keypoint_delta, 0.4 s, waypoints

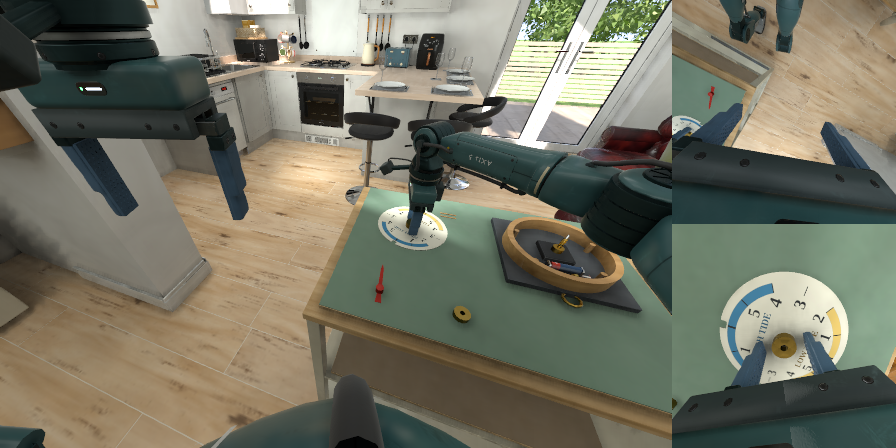R 192 383 472, 0 100 0, 19 0 98, 53. L -157 139 202, 0 100 0, -100 0 6, 110. Base. Camera 409, 0 63 77, 100 0 0

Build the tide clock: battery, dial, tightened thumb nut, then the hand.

R500499500510501552490501448 L500500500
